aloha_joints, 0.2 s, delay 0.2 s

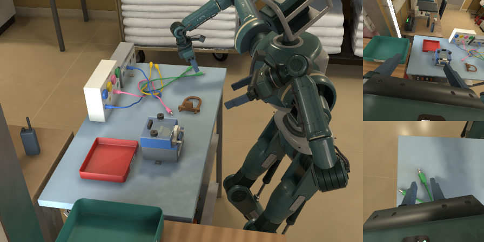R joints 36 106 -60 108 -79 85 -169, 219 -520 48, -35 5 -94, 14 99 0, 34. L joints 62 73 8 140 -78 95 32, 315 252 402, 78 -35 -51, -47 -88 -12, 110. Torso joints 384. Base. Camera 718 1364 1189, -17 -78 -60, -97 25 -4
[1.079, 1.281, 0.140, 2.452, -1.354, 1.657, 0.561, 1.00, 0.620, 1.845, -1.040, 1.879, -1.387, 1.475, -2.945, 0.31, 0.384, 0.000, 0.000, 0.000]

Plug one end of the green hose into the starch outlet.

[1.078, 1.281, 0.140, 2.452, -1.354, 1.657, 0.561, 1.00, 0.585, 1.834, -1.110, 1.873, -1.412, 1.373, -2.958, 0.31, 0.384, 0.000, 0.000, 0.000]
